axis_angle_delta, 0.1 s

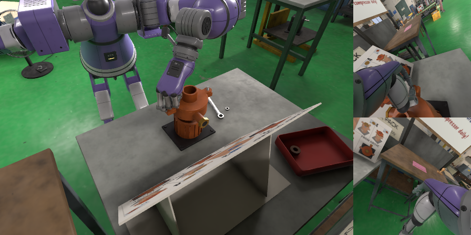R 420 -433 217, 0 0 -100, 100 0 0, 96, tips 15 -12 123, 21 106 124, 4 106 125, -13 107 122. L 539 103 143, 1 0 -100, -64 77 0, 2, tips 18 -34 106, 19 -58 108, 7 -45 63, -10 -43 56. Base. Camera 959 -34 550, -66 24 -71, 36 93 -2

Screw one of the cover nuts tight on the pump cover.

right position: 0.0 0.0 0.0
left position: -0.1 0.0 0.0; rotation: -0.01 0.01 1.00 18.9; gripper: 0.5; thumb: 0.0 0.2 0.0; index: 0.0 -0.1 0.0; middle: 0.0 0.0 0.0; ring: 0.0 0.1 0.1
base: 0.0 0.0 0.0
